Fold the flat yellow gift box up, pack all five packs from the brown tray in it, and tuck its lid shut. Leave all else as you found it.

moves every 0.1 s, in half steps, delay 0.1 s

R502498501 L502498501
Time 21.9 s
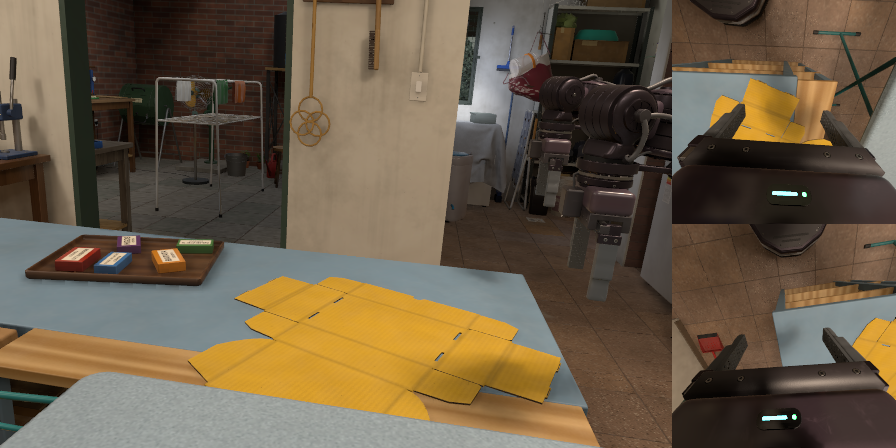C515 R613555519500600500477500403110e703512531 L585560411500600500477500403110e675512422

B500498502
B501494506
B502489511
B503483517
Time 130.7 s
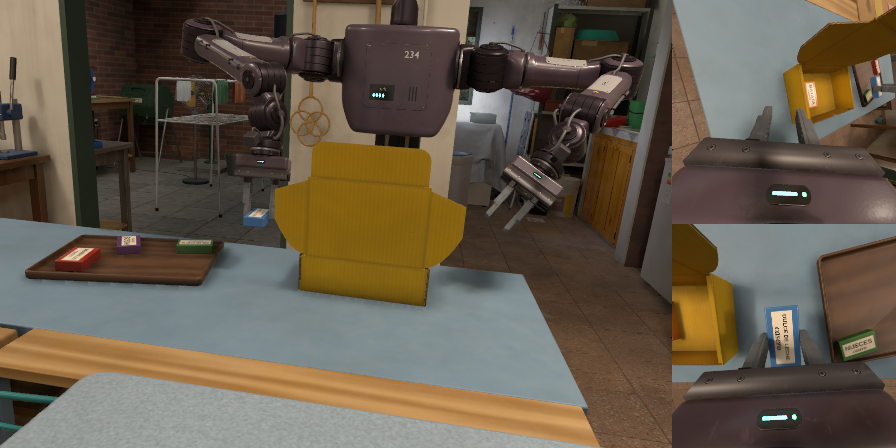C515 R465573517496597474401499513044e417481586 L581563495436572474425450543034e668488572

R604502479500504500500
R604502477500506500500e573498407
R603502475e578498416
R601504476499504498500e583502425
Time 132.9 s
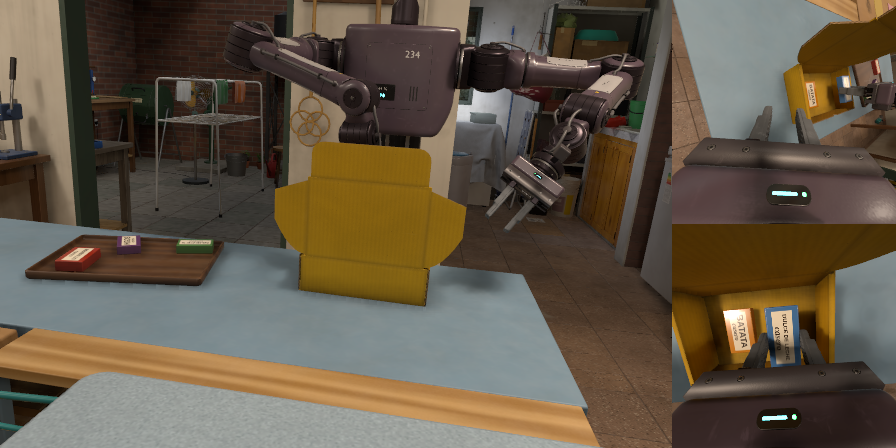C515 R510581504495597475402500521044e451484549 L581563495436572474425450543034e668488572

R498576501
R499558502
R499536502
R499518502500500500514
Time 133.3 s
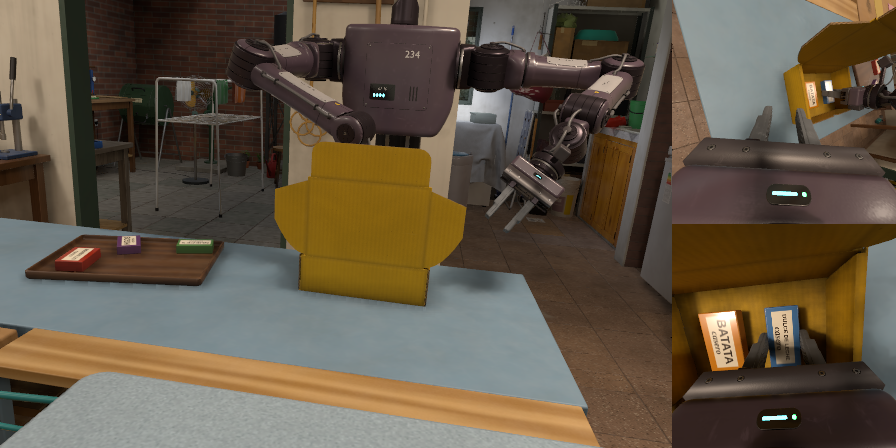C515 R509596504495597475402500521044e453493548 L581563495436572474425450543034e668488572

R499506502
hold
hold
hold
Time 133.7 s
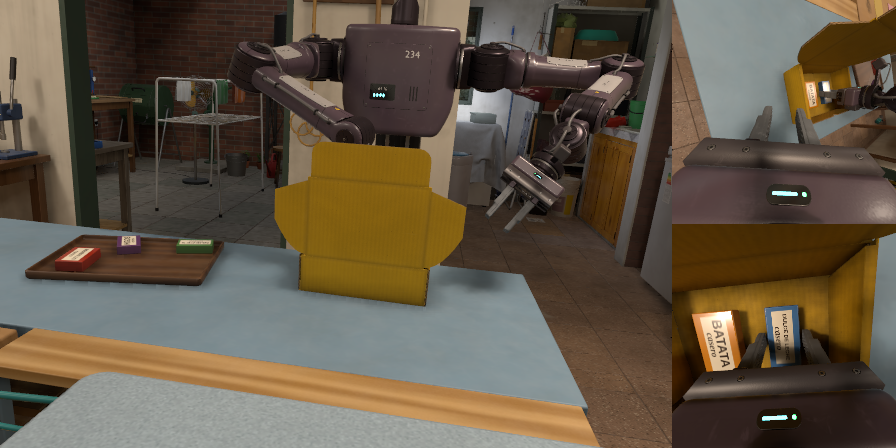C515 R509598504495597475402500521058e453495548 L581563495436572474425450543034e668488572

R499498502
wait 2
R499486502
R499470502
R499448502e498466499
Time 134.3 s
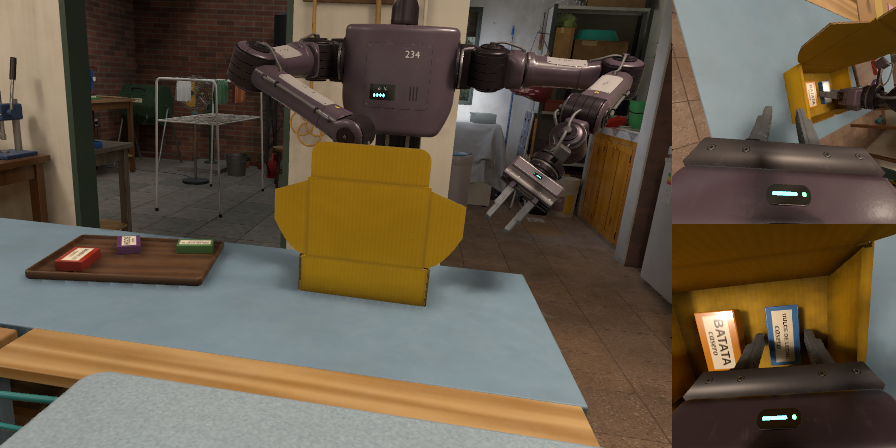C515 R509596504495597475402500521058e453494548 L581563495436572474425450543034e668488572

R497430503e490458501
R487422504e481458507
R474426510500498500512
R454440515500494500500
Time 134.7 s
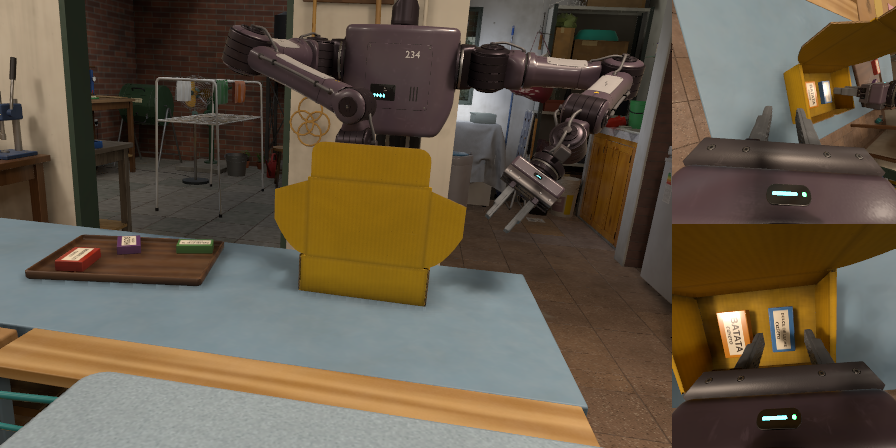C515 R508581504495597475402500521058e450486549 L581563495436572474425449543034e668488572

R433460521500490500500
R416478528500488500500
R405490531500488500500
R401496532500488500500
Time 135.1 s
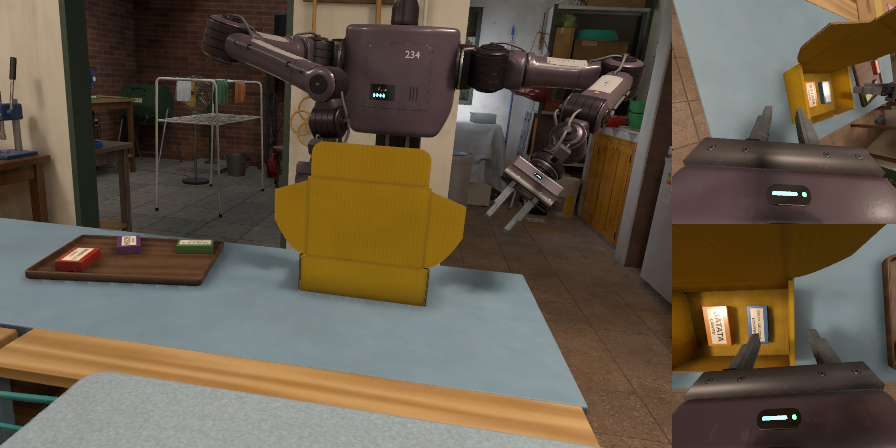C515 R492573509497597474401500513070e436481559 L581563495436572474425450543034e668488572

R399496533500486500500
R399496533500486500500e441496585
R399498533500488500500
R400500528500486500500
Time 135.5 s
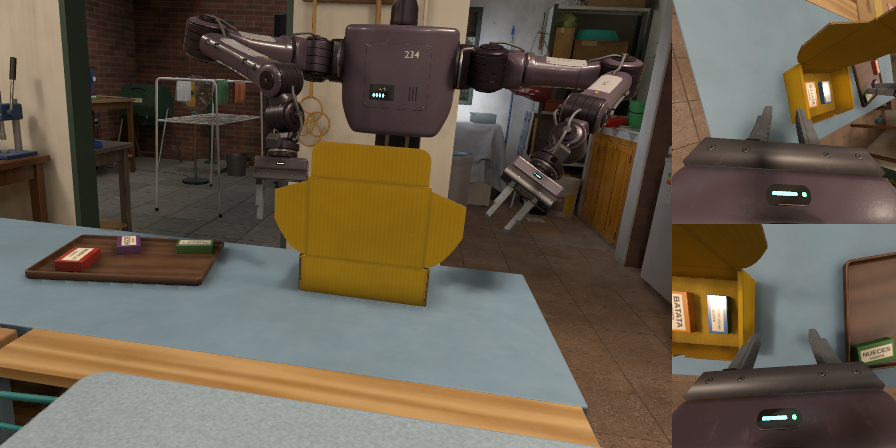C515 R470573516500597474400500503070e421480578 L581563495436572474425450543034e668488572

R399500526500486500500
R397502525500488500500
R398506522500488500500
R398506521501486502500
